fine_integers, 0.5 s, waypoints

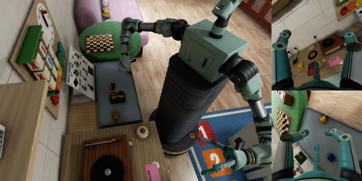R 286 -503 151, -36 -53 -77, 43 63 -64, 50, tips 0 -33 147, 28 16 147, -28 16 146. L 449 379 449, 84 -53 -7, -53 -85 3, 142, tips 0 82 147, 71 -41 147, -71 -41 147. Base. Camera 802 335 1138, -36 -47 -80, -82 57 3
28596,-50268,15150,-8174,-26593,9696,4981,0,-3298,14684,2848,1644,14684,-2849,1633,14631,44872,37857,44936,19759,-5397,18236,14210,0,8202,14656,7109,-4104,14653,-7108,-4104,14653,0,0,0

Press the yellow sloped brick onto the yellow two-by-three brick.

23677,-53923,8936,-13478,-22829,8524,4986,0,-3305,14682,2895,1619,14698,-2828,1608,14647,44887,37870,44923,19770,-5409,18236,14210,0,8202,14656,7111,-4105,14652,-7110,-4105,14652,14,11,2
